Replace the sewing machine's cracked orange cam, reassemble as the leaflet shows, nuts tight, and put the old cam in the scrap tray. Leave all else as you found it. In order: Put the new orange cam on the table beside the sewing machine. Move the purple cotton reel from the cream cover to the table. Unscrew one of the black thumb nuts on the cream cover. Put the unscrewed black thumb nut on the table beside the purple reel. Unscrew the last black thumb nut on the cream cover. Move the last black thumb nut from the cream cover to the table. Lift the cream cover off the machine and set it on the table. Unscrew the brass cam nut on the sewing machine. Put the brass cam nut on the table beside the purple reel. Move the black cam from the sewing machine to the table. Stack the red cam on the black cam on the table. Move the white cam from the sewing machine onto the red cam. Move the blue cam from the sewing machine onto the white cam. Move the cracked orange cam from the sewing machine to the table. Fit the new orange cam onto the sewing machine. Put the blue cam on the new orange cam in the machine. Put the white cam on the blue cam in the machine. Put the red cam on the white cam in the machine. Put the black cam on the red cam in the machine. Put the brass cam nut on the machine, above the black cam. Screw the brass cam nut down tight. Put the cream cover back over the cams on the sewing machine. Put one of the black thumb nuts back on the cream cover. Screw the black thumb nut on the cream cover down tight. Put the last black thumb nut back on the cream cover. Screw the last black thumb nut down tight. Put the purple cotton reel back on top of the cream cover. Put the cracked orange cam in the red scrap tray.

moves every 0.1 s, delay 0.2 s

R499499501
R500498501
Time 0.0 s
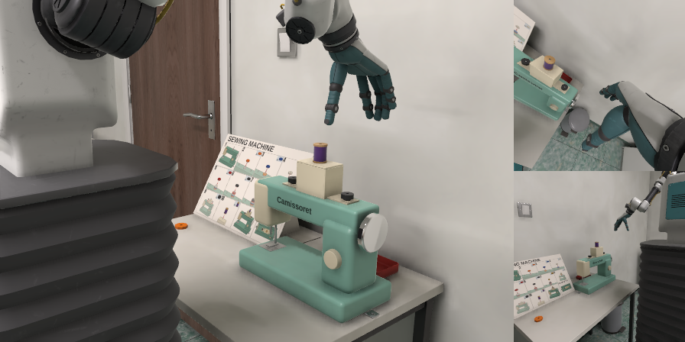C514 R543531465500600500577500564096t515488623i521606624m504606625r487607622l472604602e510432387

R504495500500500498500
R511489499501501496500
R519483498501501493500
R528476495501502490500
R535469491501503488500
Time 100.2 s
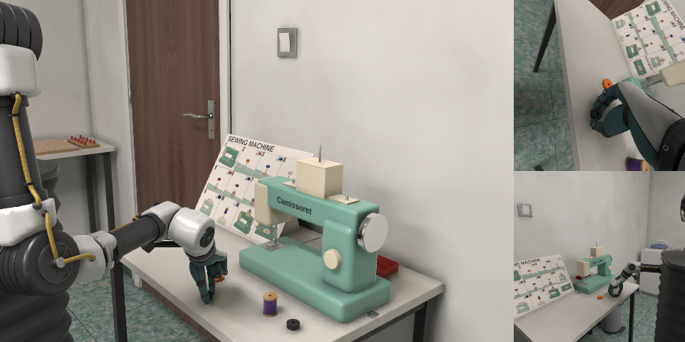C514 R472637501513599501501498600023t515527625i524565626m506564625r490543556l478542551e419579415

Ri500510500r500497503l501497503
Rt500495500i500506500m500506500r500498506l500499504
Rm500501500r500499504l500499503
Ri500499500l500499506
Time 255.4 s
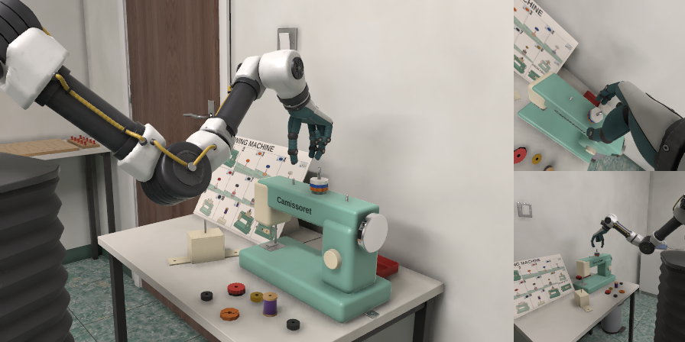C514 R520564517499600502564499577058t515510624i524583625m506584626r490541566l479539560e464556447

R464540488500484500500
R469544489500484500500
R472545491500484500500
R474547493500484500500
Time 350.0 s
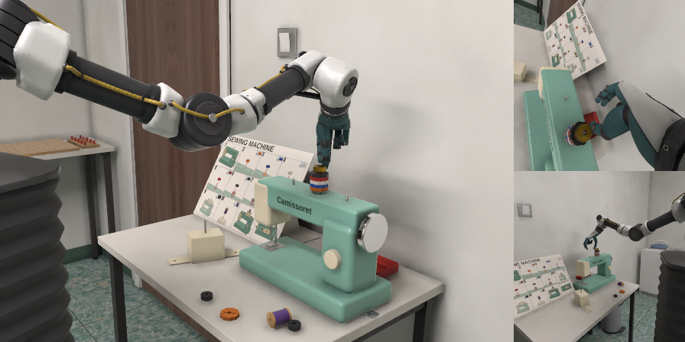C514 R540566529500600500510500599041t513524624i524579625m506580625r490540566l479539560e473534464

R488500487t506484501
R485499493t506488500
R484498500t506495500
R486499506t503500500
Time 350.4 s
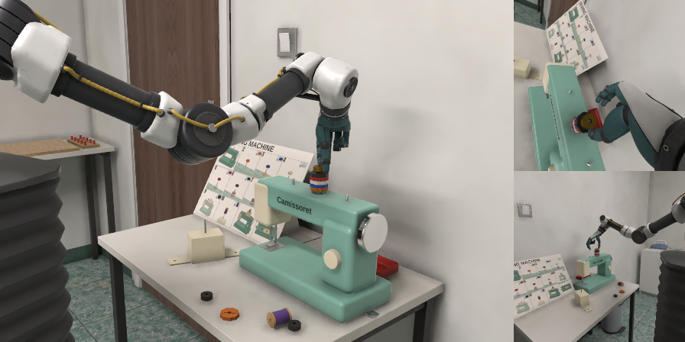C514 R538566523500600500510500599057t515507624i524579625m506580625r490540566l479539560e473539457

R489499509t499506500
R494499511t498508500
R499498511t497510500
R504497511t496510500
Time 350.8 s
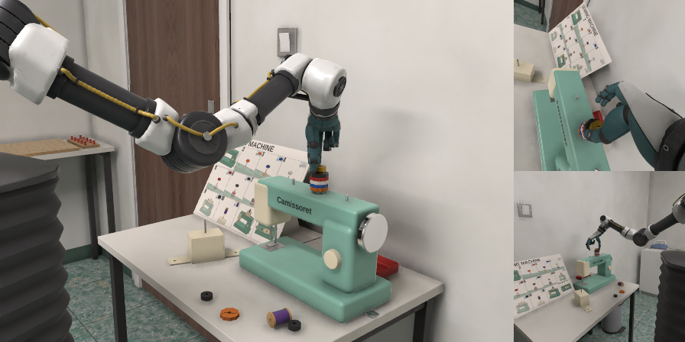C514 R533567527500600500511500599058t518506624i524579625m506580625r490540566l479539560e471542458

R508497510t494512499
R512497505t491511499
R514498500
R514498494t487504499
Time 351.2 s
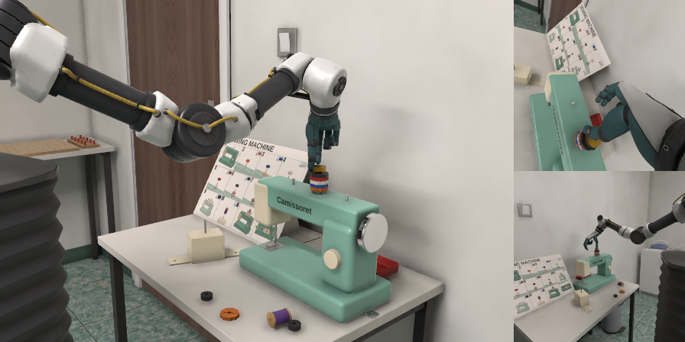C514 R535567531499600500511500599048t523517624i524579625m506580625r490540566l479539560e471537464

R510499488t492497500
R504497486t496495500
R498497486t499494501
R493497486t501494501
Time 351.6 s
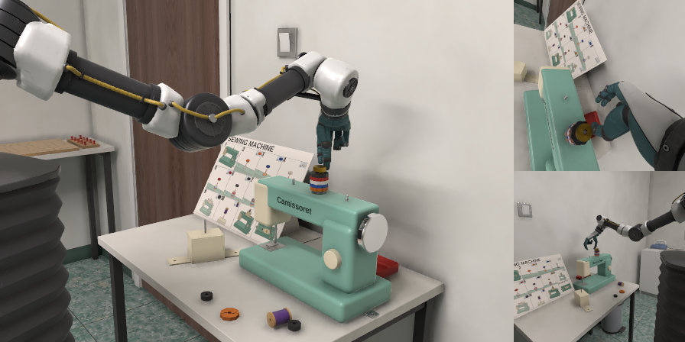C514 R540567528500600500511500599043t509521623i524579625m506580625r490540566l479539560e474534463

R490498487t503493501
R486498492t506495501
R483499498t506497501
R483498505t506500500
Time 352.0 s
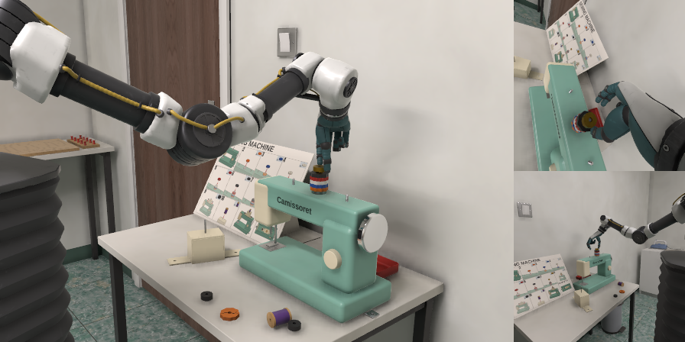C514 R537567523500600500510500599052t510513624i524579625m506580625r490540566l479539560e473540456

R487498511t505502500
R492498516
R498498517t501504500
R505497514
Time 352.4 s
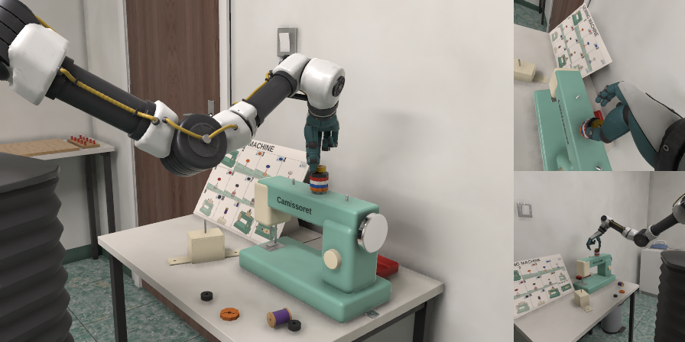C514 R532567526500600500510500599053t517511624i524579625m506580625r490540566l479539560e471542458

R511498508t498504500
R514498503t497502500
R515498498t492501500
R514498492t490498500
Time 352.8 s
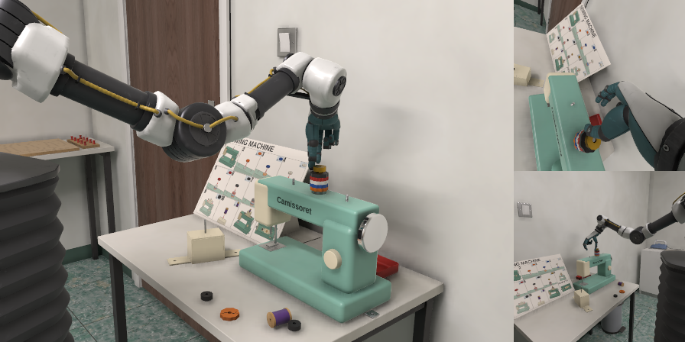C514 R536567531499600500511500599048t523517624i524579625m506580625r490540566l479539560e471537465

R511499487t491496500
R505500483t493492500
R499499483t497491500
R493498485t500492500
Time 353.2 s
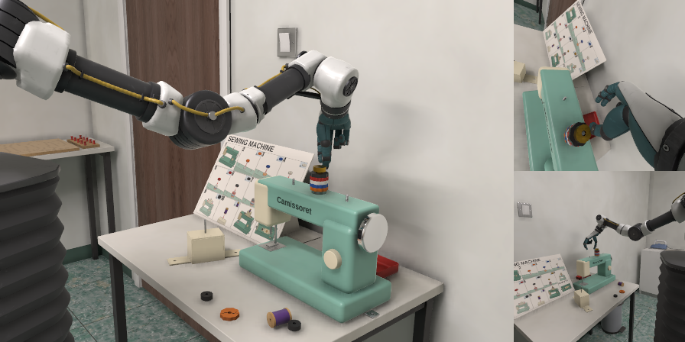C514 R541567528500600500511500599046t511519624i524579625m506580625r490540566l479539560e474534464

R487498489t502495500
R485498494t503498500
R484498500t504500500
R486498505t504502500
